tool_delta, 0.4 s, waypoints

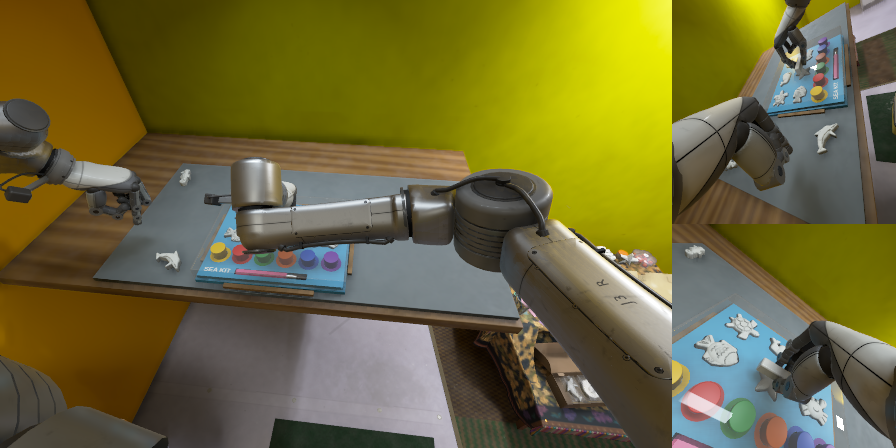R -127 501 495, -1 100 2, 11 -2 99, 10, tips 16 35 133, 27 61 135, 7 62 134, -11 46 60. L -427 465 475, 0 100 0, -87 0 -50, 0, tips 22 -48 87, 19 -51 134, 6 -47 80, -11 -43 71. Base. Head 15 46. Camera 575, 0 71 70, 100 0 0

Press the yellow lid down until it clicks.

R500500506500499500490t500500499i500499500m500499500r500500500 L498499501500500500500t500500500i500499500m500500500r500500500 B500500500
